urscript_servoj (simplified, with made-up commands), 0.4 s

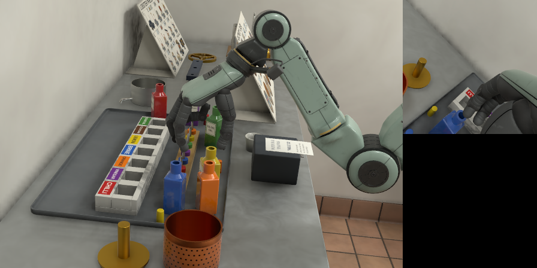R joints 7 26 118 13 -108 -13, 636 -8 163, 0 0 -100, 97 24 0, 58, tips 20 16 149, 30 93 150, 8 93 149, -14 48 79. Torso joints 679. Base. Camera 567 943 594, 7 -91 -40, -99 -10 6
servoj([0.1293, 0.4454, 2.0526, 0.2344, -1.8804, -0.2265])
rq_move(127)
set_thumb([0.020, 0.016, 0.149])
set_index([0.030, 0.093, 0.150])
set_middle([0.008, 0.093, 0.149])
set_ring([-0.014, 0.048, 0.079])
set_torso([0.679])
set_base([0.000, 0.000, 0.0000])

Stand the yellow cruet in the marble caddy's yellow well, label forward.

servoj([0.2744, 0.4319, 2.0279, 0.3397, -1.8798, -0.3566])
set_thumb([0.020, 0.017, 0.149])
set_index([0.031, 0.095, 0.150])
set_middle([0.008, 0.094, 0.150])
set_ring([-0.013, 0.048, 0.080])
set_base([0.000, 0.000, -0.0002])
